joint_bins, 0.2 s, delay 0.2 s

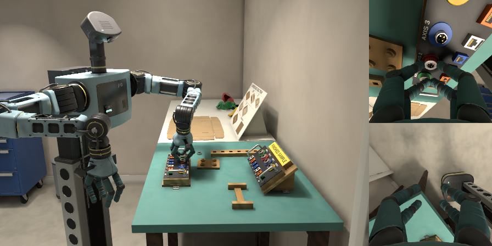R joints 102 93 -107 122 87 -86 -145, 364 -390 111, 0 0 -100, -99 11 0, 38, tips 18 -27 131, 19 27 131, -19 26 131, -19 -26 131. L joints 80 33 -96 109 -93 99 -63, 362 127 56, -20 25 -95, -77 -64 0, 19, tips 19 18 130, 19 -17 130, -19 -6 126, -19 7 126. Torso joints 721. Base. Camera 951 -1045 561, -42 87 -26, 90 43 -3

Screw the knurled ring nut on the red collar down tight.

128 128 128 128 128 128 128 86 128 128 128 128 128 128 128 128 128 128 128 128 136 131 117 146 105 118 61 9 128 128 128 128 128 128 128 128 128 128 128 128 128 128 128 128
